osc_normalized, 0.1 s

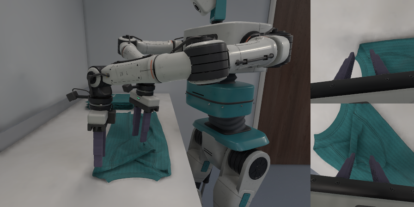R 393 -4 81, 12 -6 -99, 25 -96 9, 45. L 553 83 68, 7 -3 -100, -29 -96 1, 48. Base. Camera 608 671 399, -37 -89 -26, -92 38 1

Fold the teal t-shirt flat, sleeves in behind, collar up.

[-0.024, 0.113, -0.012, 0.020, 0.007, -0.108, 0.29, 0.010, 0.002, -0.004, 0.003, -0.005, -0.007, 0.25, 0.000, 0.000, 0.000]
